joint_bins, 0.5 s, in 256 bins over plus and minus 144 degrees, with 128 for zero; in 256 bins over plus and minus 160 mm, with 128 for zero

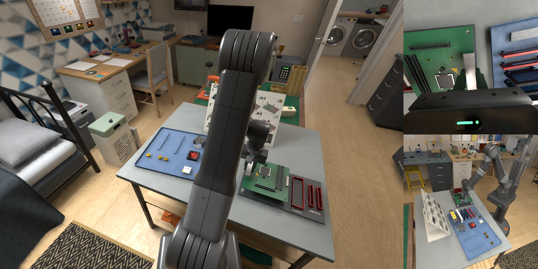R joints 23 44 98 0 38 0, 444 -237 79, 0 0 -100, 40 91 0, 22. Torso joints 474. Base. Camera -84 -4 744, 76 -2 -65, -3 -100 0

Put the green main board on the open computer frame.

128 130 128 128 126 129 0 128 128 128 128
